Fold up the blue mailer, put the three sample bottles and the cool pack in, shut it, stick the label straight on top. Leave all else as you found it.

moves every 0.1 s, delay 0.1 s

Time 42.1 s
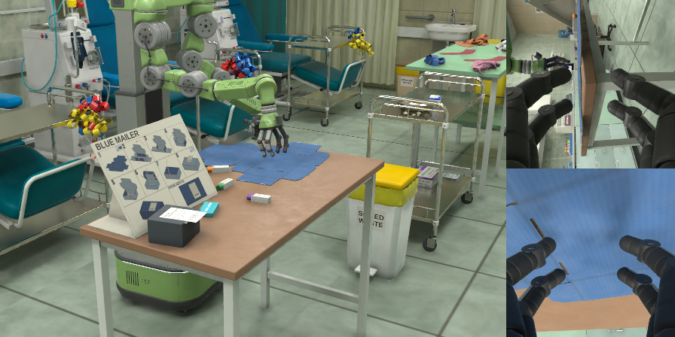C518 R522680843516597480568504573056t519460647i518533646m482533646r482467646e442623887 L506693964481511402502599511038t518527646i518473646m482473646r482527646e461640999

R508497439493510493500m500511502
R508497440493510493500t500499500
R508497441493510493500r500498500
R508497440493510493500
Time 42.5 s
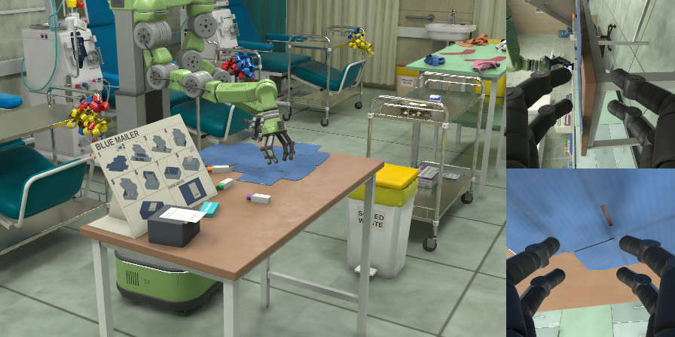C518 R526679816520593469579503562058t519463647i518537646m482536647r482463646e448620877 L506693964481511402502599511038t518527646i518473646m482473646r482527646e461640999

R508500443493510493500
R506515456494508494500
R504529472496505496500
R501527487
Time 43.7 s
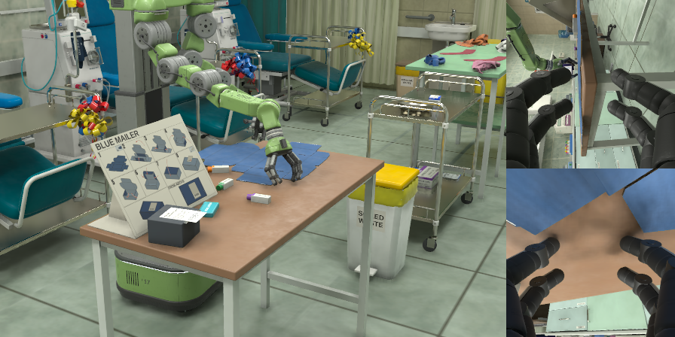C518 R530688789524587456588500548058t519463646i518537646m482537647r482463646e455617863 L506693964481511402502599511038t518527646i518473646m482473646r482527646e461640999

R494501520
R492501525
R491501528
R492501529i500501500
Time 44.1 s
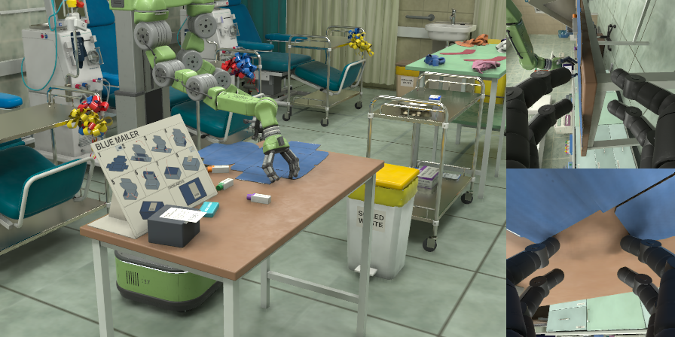C518 R527688797524587456588500548058t519463646i518537647m482537647r482463646e451622869 L506693964481511402502599511038t518527646i518473646m482473646r482527646e461640999

R492501528
R492501528
R492501528
R493501529
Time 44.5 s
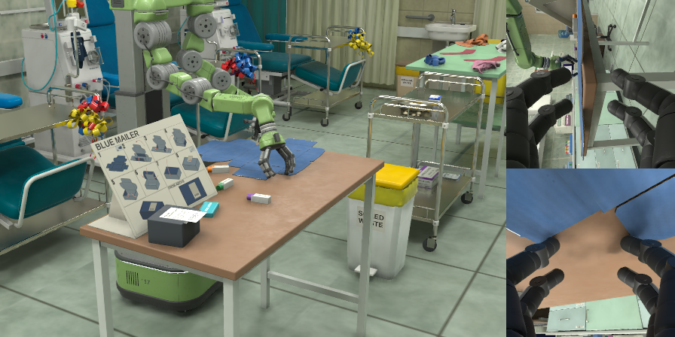C518 R524688809524586456588500548058t519463646i518537647m482537647r482463646e445627877 L506693964481511402502599511038t518527646i518473646m482473646r482527646e461640999

R493501528i500502500
R492501528500501500500
R492501528
R492501528
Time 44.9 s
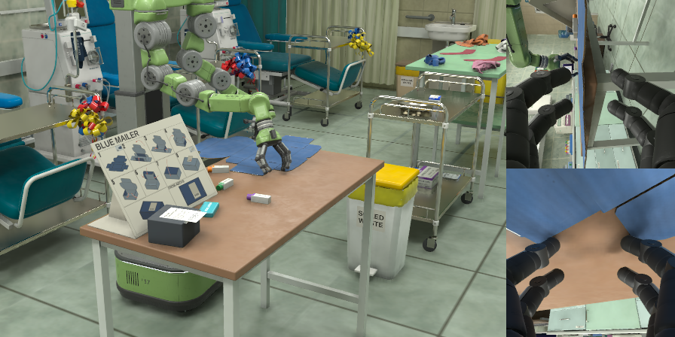C518 R522688820524586456588500547058t518463646i518537647m482537647r482463646e439631884 L506693964481511402502599511038t518527646i518473646m482473646r482527646e461640999

R492501527
R493500525
R496494515
R499487504i500501500
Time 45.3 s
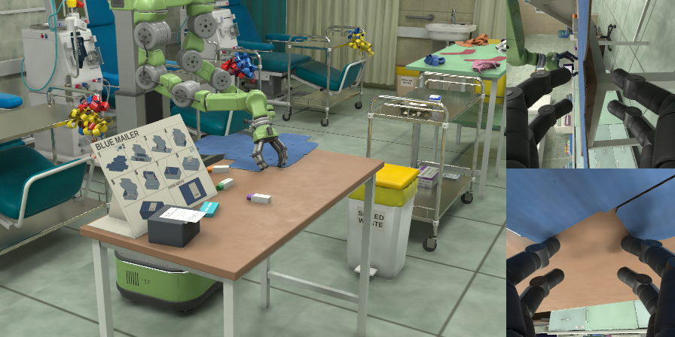C518 R519688831524586456588500547059t519463646i518538647m482537647r482463646e434633891 L506693964481511402502599511038t518527646i518473646m482473646r482527646e461640999

R501483497i500499500
R500484496
R500490497
R499496499 L499499500
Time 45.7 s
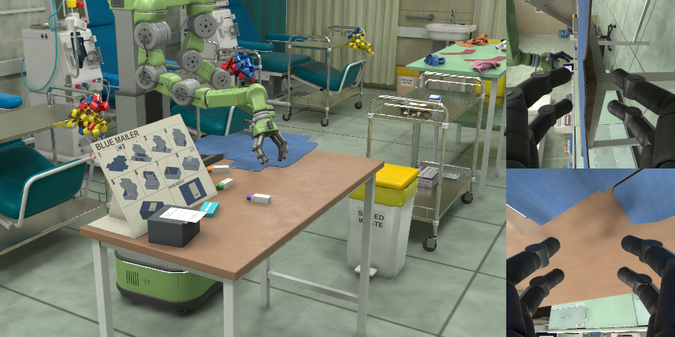C518 R519681830524586456588500548059t519463646i518538647m482537647r482463646e434631891 L506693964481511402502599511038t518527646i518473646m482473646r482527646e461640999

hold
hold
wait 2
R497493506503491503500e498502499 L496500486498501500500t500495500i500504500m500504500r500496500e500499500
R494487513506482505500 L492500473497503500500
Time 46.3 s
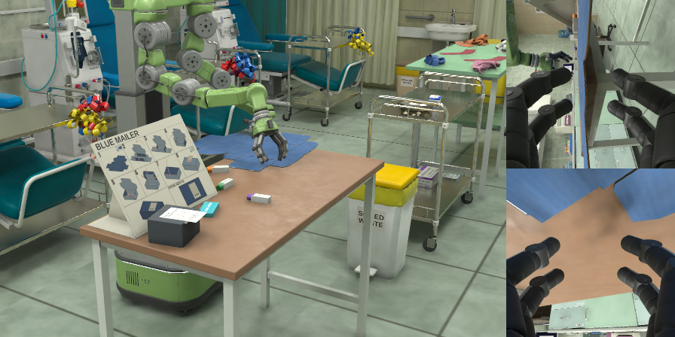C518 R519681830524587457587500549059t519463646i518538647m482537647r482463646e434631890 L506693963481511402502599511038t518527646i518473646m482473646r482527646e461640999

R492484515507478506500 L490500467497504501500i500504500m500504500r500496500
R492485515507477507500 L490500466497503501500t500495500i500504500m500504500r500496500
R492485515507477507500 L491500467497503500500i500504500m500504500r500496500
R493485516508477507500 L491500467497503501500t500496500i500504500m500504500r500496500
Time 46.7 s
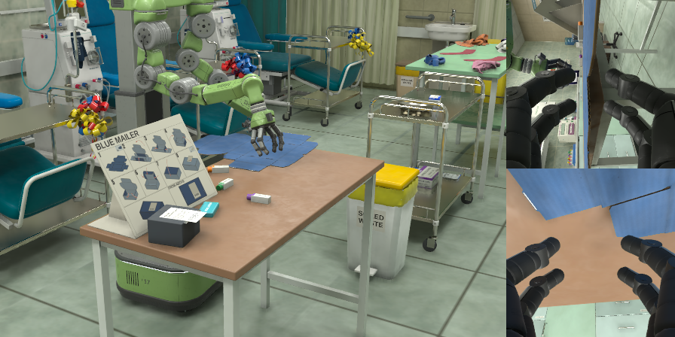C518 R517675837527593474567501574059t519463646i518538647m482537647r482463646e432630890 L502694949476506403501600506027t518520646i518478646m482478646r482522646e460641999

R493485516508477507500 L491500468496503501500t500495500i500504500m500504500r500496500
R493485515507477506500 L491500469496502501500i500504500m500504500r500496500
R493485516507477506500 L493500474497502500500t500496500i500504500m500504500r500496500
R493485516507478507500 L495500481t500496500i500504500m500504500r500496500
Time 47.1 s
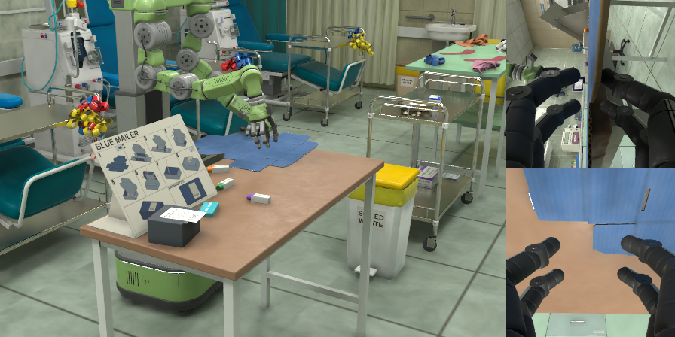C518 R514669844524597492539498592059t519463646i518538647m482537647r482463646e433625887 L499694936471501404500600501017t518515646i518482646m482482646r482517646e458643996

R494485515507478507500 L497499491499501500500t500496500i500504500m500504500r500496500
R494485516508478507500 Lt500496500i500504500m500504500r500496500
R494484516508477507500 Lt500496500i500504500m500504500r500496500
R494486515507479506500 Lt500496500i500504500m500504500r500496500
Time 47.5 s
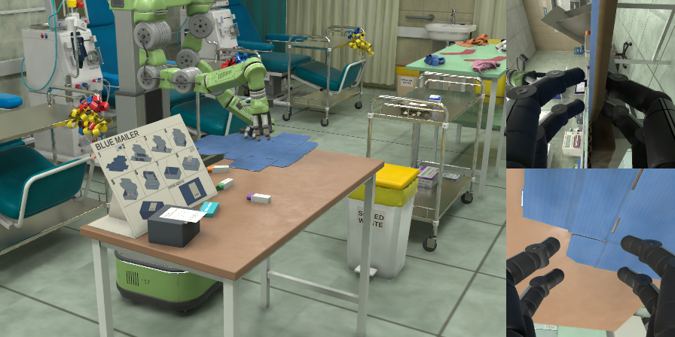C518 R511663851514599509508490599059t519463646i518538647m482537647r482463646e437618885 L498694932470500405500600500008t518510646i518487646m482487646r482513646e458643995

R496491509504487504500 Lt500496500i500504500m500504500r500496500
R497497504 Lt500500501i500504500m500504500r500496500
Lt500501500i500505500m500505500r500495500
Li500505500m500505500r500495500
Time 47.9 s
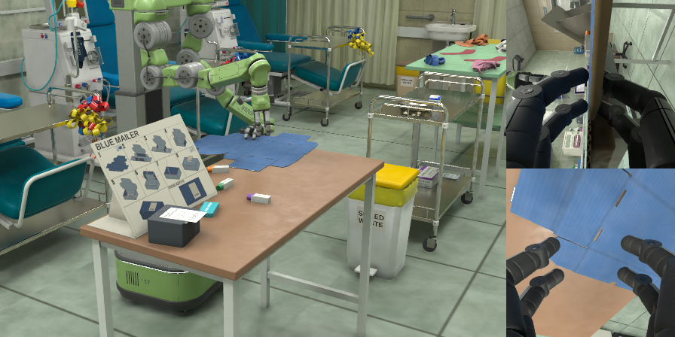C518 R510660855508598515493485599059t519463646i518538647m482537647r482463646e440613883 L498694932470500405500600500002t518508647i518491647m482491647r482509646e458643995

Lt500494497i500506497m500506497r500494497
Lt500483492i500519489m500520489r500480489
Lt500474485i500531478m500532478r500467477
R500500501 Lt500472483i500535475m500536474r500464474
